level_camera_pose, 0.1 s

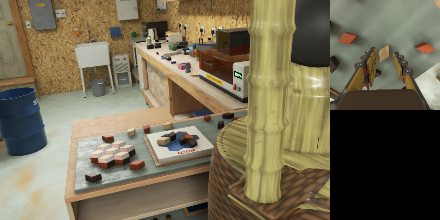R 347 431 999, 0 100 0, 89 0 -46, 38. Base. Camera 499, -3 35 94, 100 7 0
R587608500500600500589500454038 B500500500

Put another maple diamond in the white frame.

R586611500501600500589500455038
